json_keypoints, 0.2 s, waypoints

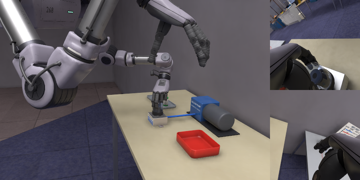R 505 -196 1279, 0 0 -100, 100 0 0, 96, tips 15 -12 123, 26 105 124, 5 106 125, -16 106 122, -40 102 103. L 375 375 950, 1 0 -100, 12 99 1, 57, tips 15 -10 125, 24 -82 125, 5 -83 126, -11 -40 66, -27 -38 59. Base. Camera 548 -719 1354, -25 93 -28, 96 27 1
{"right": {"points": [504.5, -196.3, 1399.3, 446.7, -196.1, 1279.2, 562.7, -195.8, 1279.4], "thumb": [15.0, -12.0, 123.1], "index": [25.9, 105.4, 124.4], "middle": [5.0, 106.3, 125.3], "ring": [-16.1, 106.2, 121.7], "little": [-39.7, 102.0, 103.2]}, "left": {"points": [373.5, 374.6, 1069.9, 379.4, 413.4, 950.1, 369.9, 336.9, 949.6], "thumb": [15.1, -10.4, 124.5], "index": [23.7, -82.4, 125.5], "middle": [5.0, -82.7, 125.7], "ring": [-11.3, -40.0, 65.6], "little": [-27.1, -37.8, 59.1]}, "base": [0.0, 0.0, 0.000]}

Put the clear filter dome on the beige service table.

{"right": {"points": [504.6, -196.6, 1399.4, 446.7, -196.3, 1279.4, 562.7, -195.9, 1279.5]}, "left": {"points": [375.0, 373.9, 1070.9, 390.5, 405.4, 951.0, 360.5, 342.1, 950.9], "thumb": [15.1, -14.6, 124.5], "index": [23.7, -77.8, 125.5], "middle": [5.0, -79.3, 125.7], "ring": [-11.5, -40.0, 65.3], "little": [-27.4, -37.9, 58.6]}, "base": [-0.1, 0.0, 0.000]}
